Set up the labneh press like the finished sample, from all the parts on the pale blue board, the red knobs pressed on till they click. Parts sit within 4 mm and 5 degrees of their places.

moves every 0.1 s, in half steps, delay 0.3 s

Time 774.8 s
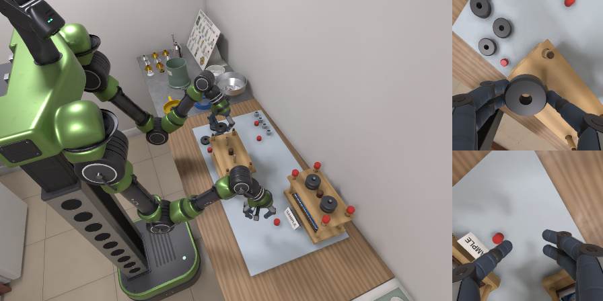C549 R523739371500600500402500518041t500470646i512529647m488528646e430725363 L489713466499600501585502448048t500532644i512468646m488466647e413717468

hold
hold
hold
L499500502
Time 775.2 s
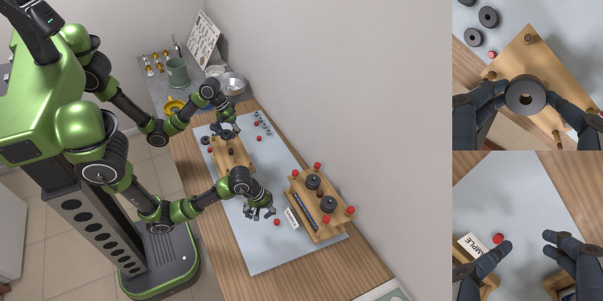C549 R523739370500600500402500518041t500470646i512529647m488528646e430725363 L494715458499600501586501449048t500532644i512468646m488466647e414716465

L499506504499498502500
L499512504
L499520504
L499532502500500500500
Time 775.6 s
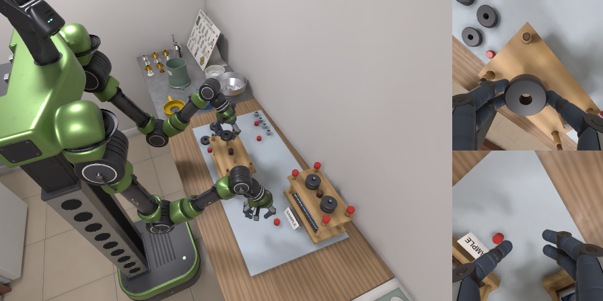C549 R523739370500600500402500518041t500470646i512529647m488528646e430725363 L494716458499600501586501449048t500532644i512468646m488466647e414716464

L497542501
L496550499
L497552501
L497546501
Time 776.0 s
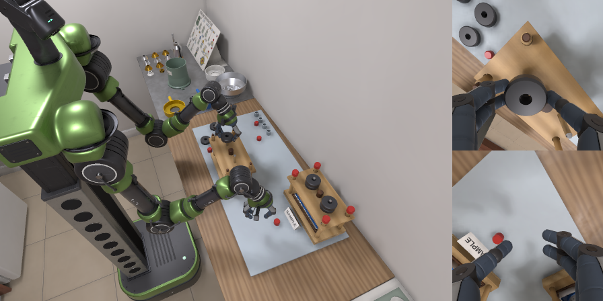C549 R523739370500600500402500518041t500470646i512529647m488528646e430725363 L494720459498600500586502450048t500532644i512468646m488466647e412717465

L497532501
L497516501
hold
hold
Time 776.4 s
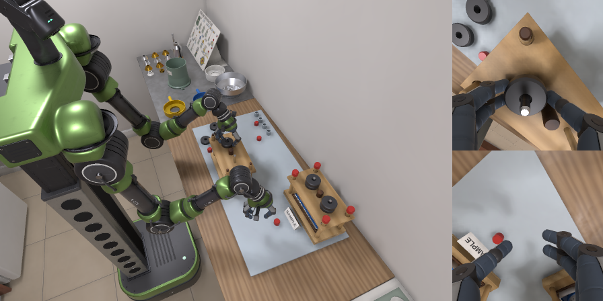C549 R523739370500600500402500518041t500470646i512529647m488528646e430725363 L494729459499600500586501450048t500532644i512468646m488466647e407719464

hold
Lt500488498i500510498m500511498
Lt500501500i500501500m500501500
Lt500501500i500499500m500499500
L497496501t500502500i500497500m500497500
L497478501t500503500i500496500m500496500
L498454503t500508500i500492500m500492500
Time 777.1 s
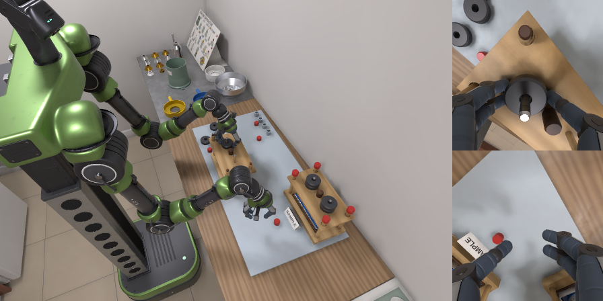C549 R523739370500600500402500518041t500470646i512529647m488528646e430725363 L494730459499600501586501450049t500533645i512467646m488466647e406720464

L496424514t500510500i500491500m500492500
L490406529t500507501
L482412560
L475438589m500499500
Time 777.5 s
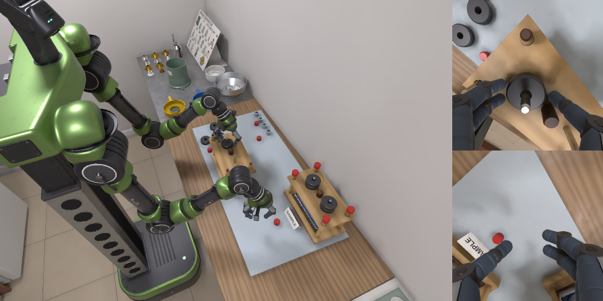C549 R523739370500600500402500518041t500470646i512529647m488528646e430725363 L494726459499600501586501450062t500539645i512461647m488460647e408719465

L469480609500500500500
L467518615
L469554609
L471576598501500498500
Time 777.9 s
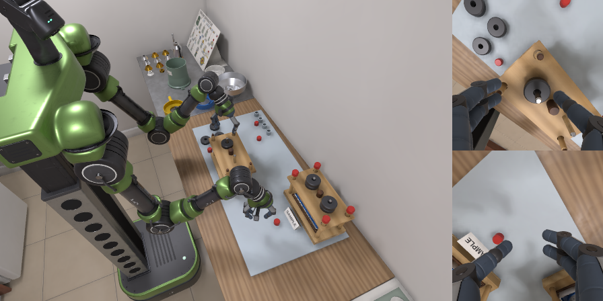C549 R523739370500600500402500518041t500470646i512529647m488528646e430725363 L492713469499600500586501450072t500545646i512456646m488456647e414716468

L473592588
L477600578
L480606571
L483612563
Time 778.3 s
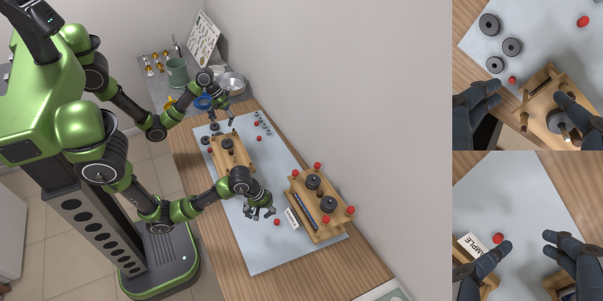C549 R523739371500600500402500518041t500470646i512529647m488528646e430725363 L487720486499600500586501450072t500545646i512456646m488456647e408718475

L484616554
L486614543
L490596529
L492572516
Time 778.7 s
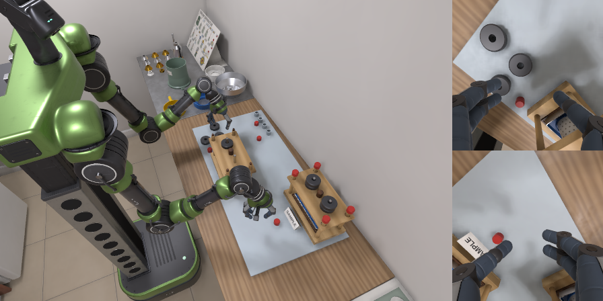C549 R523739371500600500402500518041t500470646i512529647m488528646e430725363 L484740500500600500586501450072t500545646i512456646m488456647e399721476

L496542507
hold
hold
hold
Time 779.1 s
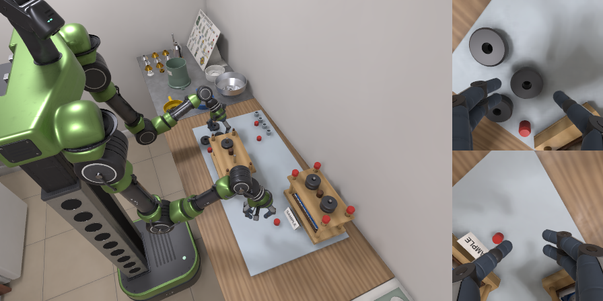C549 R523739371500600500402500518041t500470646i512529647m488528646e430725363 L482756505499600500586501450072t500545646i512456646m488456647e394723475

hold
L498520499498500499500t500496500i500504500m500504500
L498538499t500495500i500505500m500505500
L498544499t500495500i500505500
L498532499t500495500i500505500m500505500
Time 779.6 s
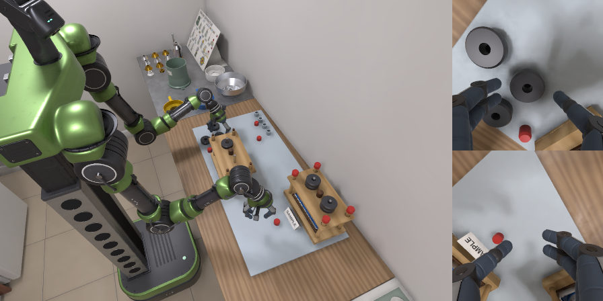C549 R523739371500600500402500518041t500470646i512529647m488528646e430725363 L482758505500600501586501450071t500545646i512456646m488456647e393723474

L498518499t500495500i500505500m500505500
Lt500495500i500505500m500505500
Lt500495500i500505500m500505500
Lt500495500i500505500m500505500
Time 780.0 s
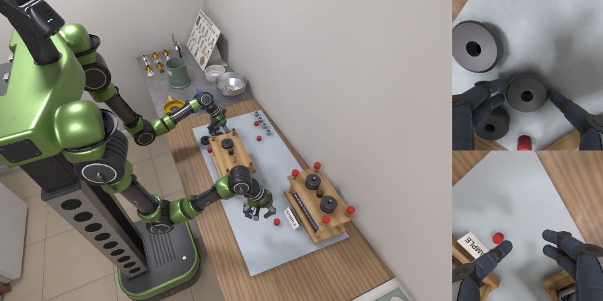C549 R523739371500600500402500518041t500470646i512529647m488528646e430725363 L482764505500600500586500450061t500539646i512461647m488461647e392724474

Lt500500499i500505500m500505500
Lt500495499i500503499m500504499
Lt500485497i500509498m500510498
L498496499t500476493i500515496m500516496
L499480497t500475492i500517496m500518495
L499456494t500475492i500519496m500520495
L502422482
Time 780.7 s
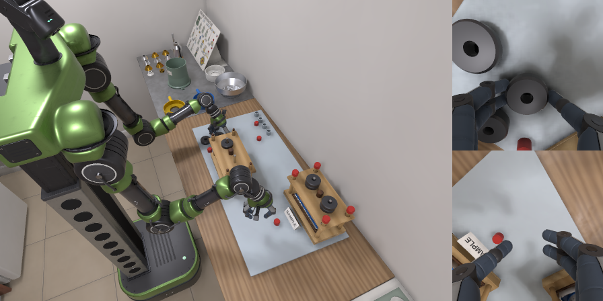C549 R523739371500600500402500518041t500470646i512529647m488528646e430725363 L482765505500600500586500450049t500534645i512468646m488467647e392724474

L505398470t500477493
L508380455
L509376446
L510378437
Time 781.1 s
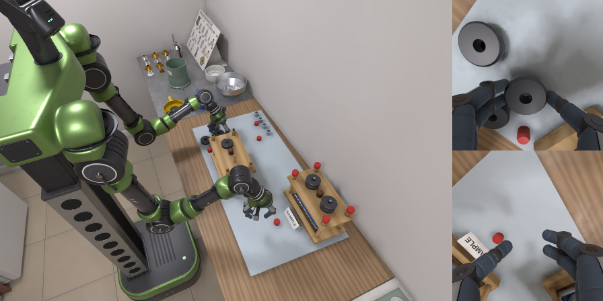C549 R523739371500600500402500518041t500470646i512529647m488528646e430725363 L482759504500600500586500450048t500532645i512467646m488467647e392724474

L512382431
L512388427
L516390422
L517396416
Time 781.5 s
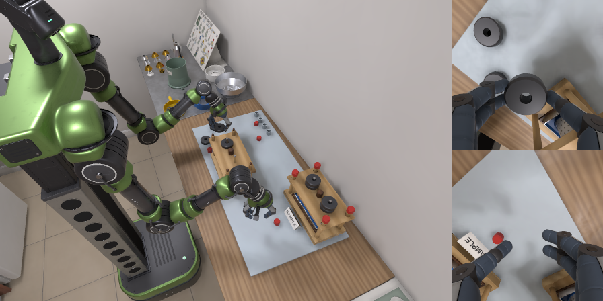C549 R523739371500600500402500518041t500470646i512529647m488528646e430725363 L484740495500600500586500450048t500532645i512467646m488467647e397722474

L520404408
L524418398
L527436393500502500500
L523470403
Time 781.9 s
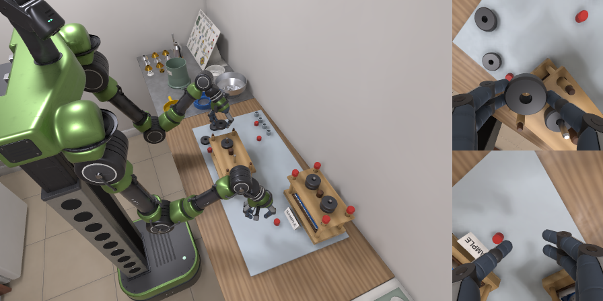C549 R523739371500600500402500518041t500470646i512529647m488528646e430725363 L487721482500600500586500450048t500532645i512467646m488467647e407719473

L521502421502500501500
L512524448
L505528474
L498520492
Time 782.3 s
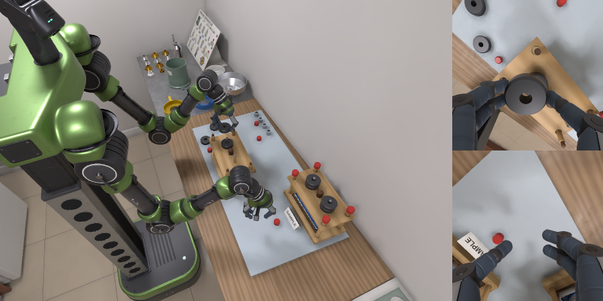C549 R523739370500600500402500518041t500470646i512529647m488528646e430725363 L492710463500600501586501449048t500532645i512467646m488467647e416715468

hold
L497500501
hold
hold
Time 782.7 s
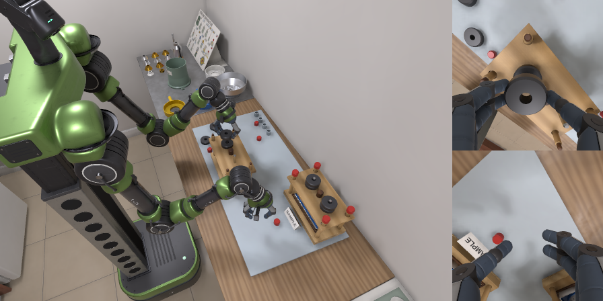C549 R523739370500600500402500518041t500470646i512529647m488528646e430725363 L494715458499600501586501449048t500532645i512467646m488467647e414716465

L500502500
L500506500
L500512500
L497518501
L497532501
L497542501
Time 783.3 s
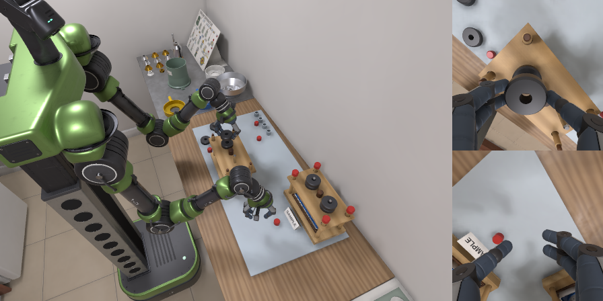C549 R523739370500600500402500518041t500470646i512529647m488528646e430725363 L494716458499600501586501449048t500532645i512467646m488467647e414717465

L497542501
L497532501
L497518501
hold
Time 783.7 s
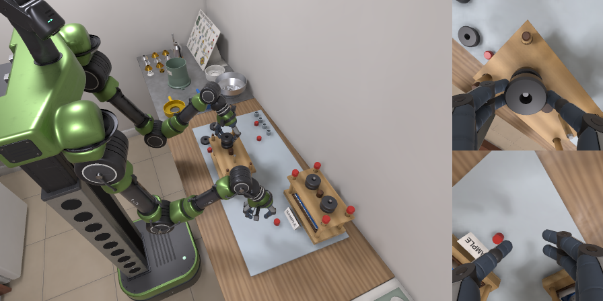C549 R523739370500600500402500518041t500470646i512529647m488528646e430725363 L494720458499600501586501449048t500532645i512467646m488467647e411718464

hold
hold
Lt500488498i500510498m500511498
L497500501t500501500i500501500m500501500
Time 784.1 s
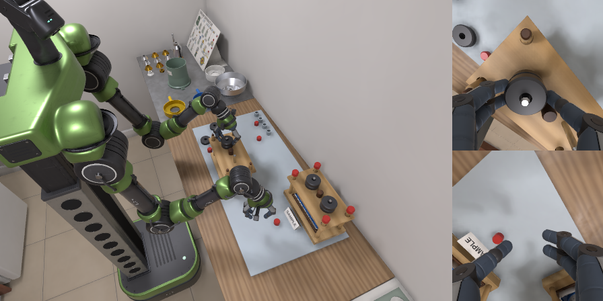C549 R523739370500600500402500518041t500470646i512529647m488528646e430725363 L494725458500600501586501449048t500532645i512467646m488467647e409719464

Lt500502500i500499500m500499500
L497496501t500502500i500497500m500497500
L497478501t500503500i500496500m500496500
L496458502t500508500i500492500m500492500
L493438514t500510500i500491500m500492500
L487434534
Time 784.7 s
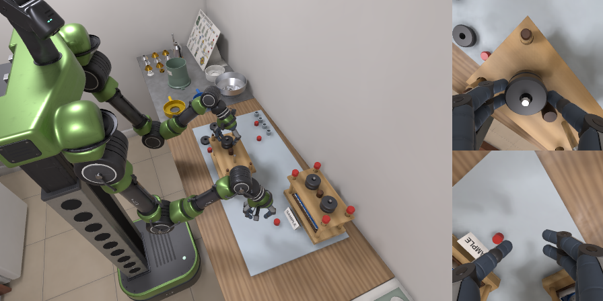C549 R523739371500600500402500518041t500470646i512529647m488528646e430725363 L494725458499600501586501449053t500535645i512465646m488464647e409719464

L479452568i500497500
L471480596t500501501i500499500m500499500
L466510614
L464530620
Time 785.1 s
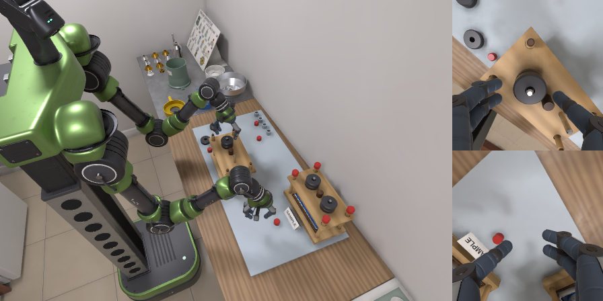C549 R523739370500600500402500518041t500470646i512529647m488528646e430725363 L493715462500600501586501449071t500544645i512457647m488457647e413717465

L463546617
L466554614498500499500
L466562609
L467568608
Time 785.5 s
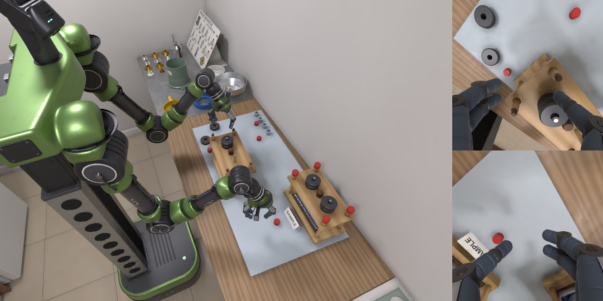C549 R523739371500600500402500518041t500470646i512529647m488528646e430725363 L488717481500600501586501449071t500545646i512456647m488456647e411718472

L470576604
L469580602
L471584596
L471590591
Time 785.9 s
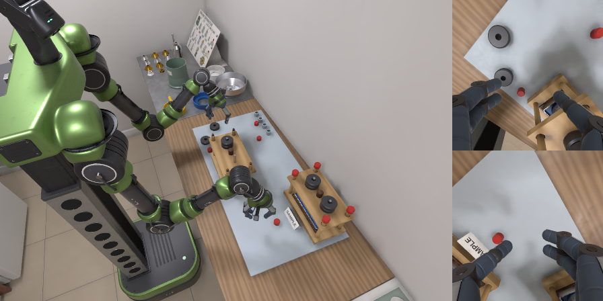C549 R523739371500600500402500518041t500470646i512529647m488528646e430725363 L483728499500600500586500449071t500545646i512456647m488456647e403720477

L474594583
L479596572
L483584551
L489568531
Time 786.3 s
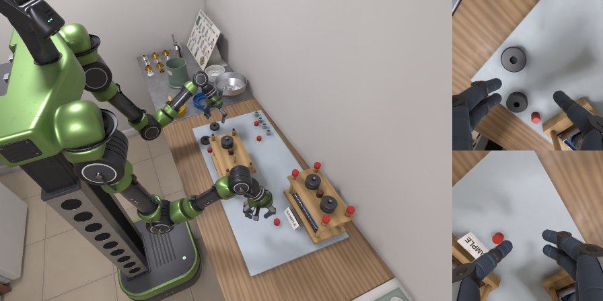C549 R523739371500600500402500518041t500470646i512529647m488528646e430725363 L478743516500600500586500449071t500545646i512456647m488456647e398721480

L493540514
hold
hold
hold
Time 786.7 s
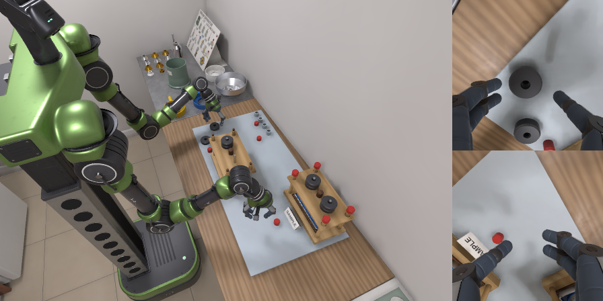C549 R523739371500600500402500518041t500470646i512529647m488528646e430725363 L476757524500600499586500449071t500545646i512456647m488456647e395722481

hold
L499518497t500496500i500505500m500505500
L499536497
L498540499t500495500i500505500m500505500
L498532499t500495500i500505500m500505500
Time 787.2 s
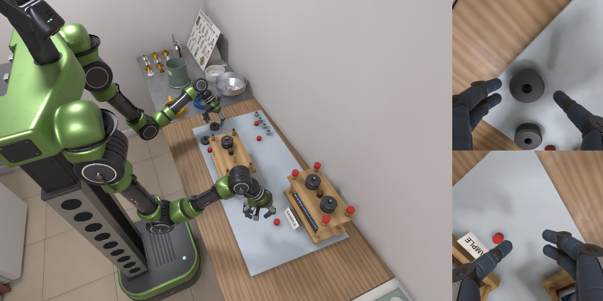C549 R523739371500600500402500518041t500470646i512529647m488528646e430725363 L475758525500600500586500449071t500545646i512456647m488456647e394722481

L498518499t500495500i500505500m500505500
Lt500495500i500505500m500505500
Lt500495500i500505500m500505500
Lt500495500i500505500m500505500
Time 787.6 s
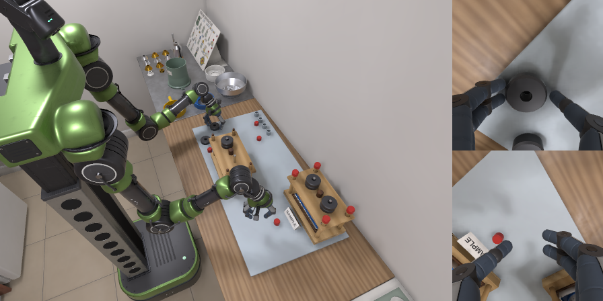C549 R523739371500600500402500518041t500470646i512529647m488528646e430725363 L475764525500600500586500449059t500539646i512463647m488462647e393722480

Lt500499500i500501500m500501500
Lt500490498i500506499m500507499
Lt500481495i500513497m500513497
L498496499t500474491i500519495m500519495
L499478497t500476492
L502454489t500476492i500520495m500521495
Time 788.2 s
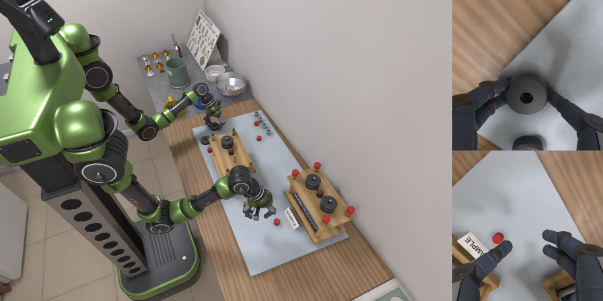C549 R523739371500600500402500518041t500470646i512529647m488528646e430725363 L475765524500600500586500449051t500534646i512467647m488466647e393722480

L507424471t500477493
L512400448
L518390428
L523390414
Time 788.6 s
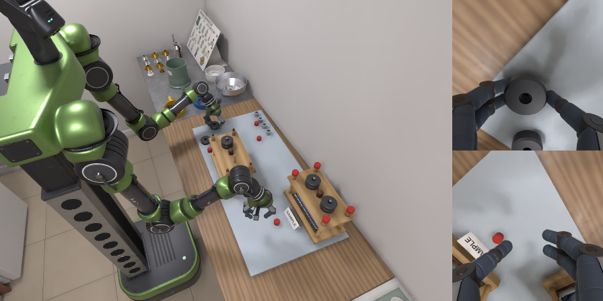C549 R523739371500600500402500518041t500470646i512529647m488528646e430725363 L476761524500600500586500449048t500532645i512467646m488466647e393722480

L523396407
L526402402
L527408398
L527412393
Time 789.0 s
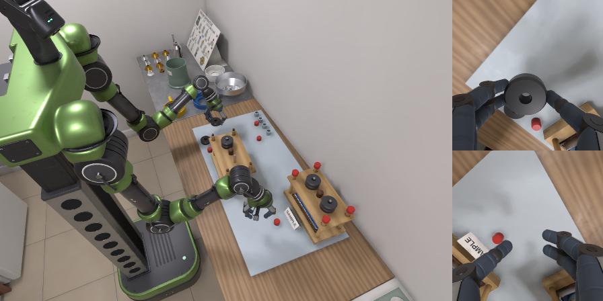C549 R523739371500600500402500518041t500470646i512529647m488528646e430725363 L479744512500600500586500449048t500532645i512467646m488466647e396722479

L528416392
L530420388
L530426386
L532430382500500500500
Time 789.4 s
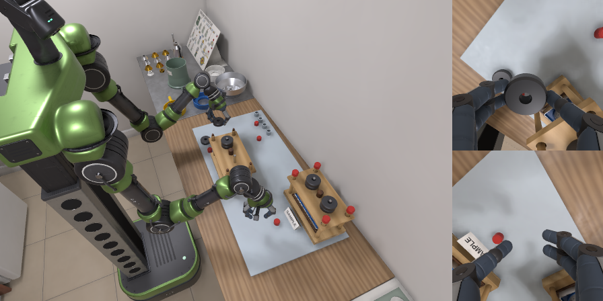C549 R523739371500600500402500518041t500470646i512529647m488528646e430725363 L484728494500600500586500449048t500532645i512467646m488466647e401721476

L532436379
L531442377
L532450375
L533458373
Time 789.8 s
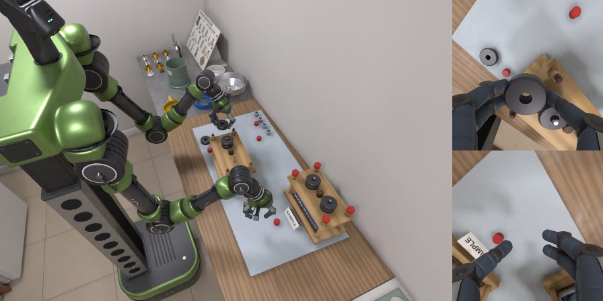C549 R523739371500600500402500518041t500470646i512529647m488528646e430725363 L489718478500600501586500449048t500532645i512467646m488466647e410718472

L535470370
L534484372
L529510383
L522530404
